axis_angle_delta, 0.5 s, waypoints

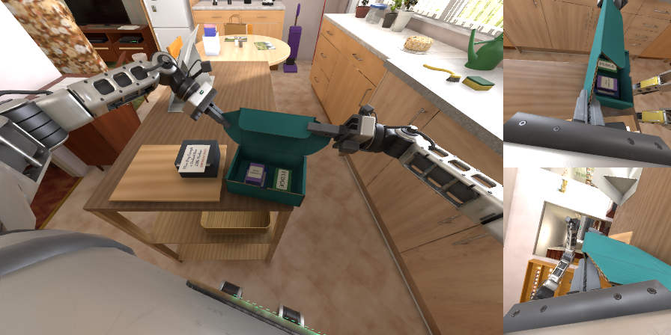R 497 -6 1039, -8 100 2, 49 6 -87, 2. L 499 237 996, 8 -74 -67, -99 -10 0, 2. Base. Head 19 50. Camera 112 25 1307, 60 21 -77, 33 -95 0

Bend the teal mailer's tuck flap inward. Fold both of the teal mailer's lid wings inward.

right position: -0.5 0.0 1.5; rotation: -0.10 1.00 0.01 34.5; gripper: 0.0
left position: 0.0 0.0 0.0; rotation: -0.28 0.96 0.08 0.2; gripper: 0.0
base: 0.0 0.0 0.0
head: 0.1 0.0
